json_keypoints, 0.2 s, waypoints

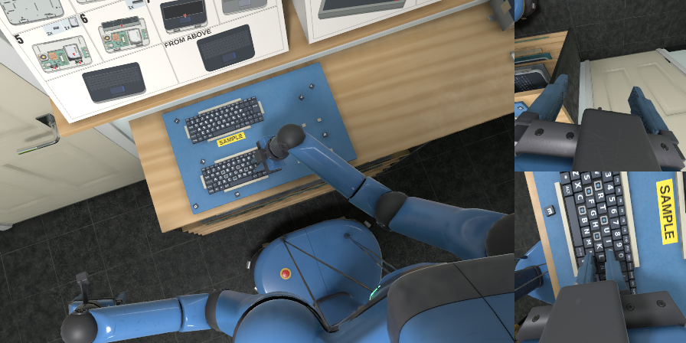R 463 130 35, 0 41 -91, 100 0 0, 19. L 228 643 168, 20 10 -97, 28 95 16, 94. Base. Camera 216 192 1342, 17 -4 -98, -32 -95 -2
{"right": {"points": [463.3, 80.2, 144.7, 444.0, 129.9, 35.5, 482.8, 129.9, 35.5]}, "left": {"points": [203.4, 631.0, 284.9, 243.9, 697.4, 177.2, 211.6, 589.6, 159.0]}, "base": [0.0, 0.0, 0.000]}

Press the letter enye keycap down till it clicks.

{"right": {"points": [462.0, 80.1, 148.2, 453.4, 130.1, 39.0, 473.4, 129.8, 39.1]}, "left": {"points": [202.7, 632.3, 284.2, 244.6, 698.0, 176.7, 211.2, 590.5, 158.4]}, "base": [0.1, -0.1, 0.000]}
